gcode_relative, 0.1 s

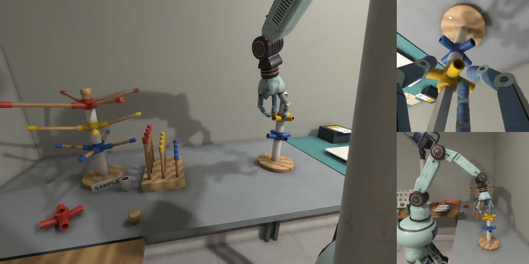R 496 -77 239, 14 -29 -95, 95 32 4, 37, tips 0 -49 147, 14 7 147, -13 8 147. Base. Camera -135 335 401, 93 -16 -33, -18 -98 -2

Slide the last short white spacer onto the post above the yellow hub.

G91 G1 X-2.1 Y5.3 Z8.6 A-0.5 B0.0 C0.5 S37.0
